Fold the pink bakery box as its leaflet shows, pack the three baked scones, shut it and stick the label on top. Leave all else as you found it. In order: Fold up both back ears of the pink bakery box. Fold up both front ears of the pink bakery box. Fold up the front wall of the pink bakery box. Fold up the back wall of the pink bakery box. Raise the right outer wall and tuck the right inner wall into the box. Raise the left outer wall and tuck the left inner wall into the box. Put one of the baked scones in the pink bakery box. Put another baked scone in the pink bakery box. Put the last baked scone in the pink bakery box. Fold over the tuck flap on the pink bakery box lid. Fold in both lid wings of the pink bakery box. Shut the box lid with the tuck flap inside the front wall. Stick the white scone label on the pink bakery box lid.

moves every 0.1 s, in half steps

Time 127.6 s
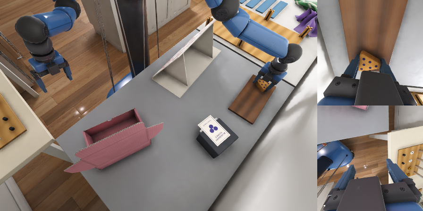C562 R398644351484598485434478428094e401618434 L632685377505600503433501574058e560597403

hold
hold
L500500500500500500497
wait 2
L500500500500500500497
hold
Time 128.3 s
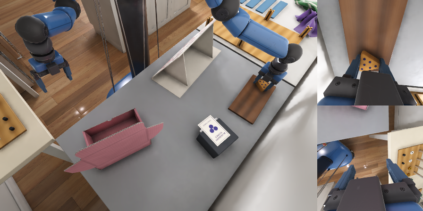C562 R398644351484598485434478428094e401618434 L632685377504600504433500574054e560597403

L497494498505500499500
L491482492515500497497
L477468475525498493500
L455456454533498491500
L435452437534500489500
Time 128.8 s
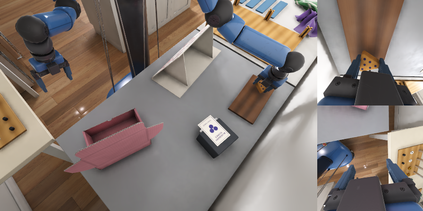C562 R398644352484598485434478428094e401618434 L624677369510597524432489572052e554599397

L424454427530502487497
L421458420526502487500
L418462418520502489500
L418464418516502488500
L416464417511504488500
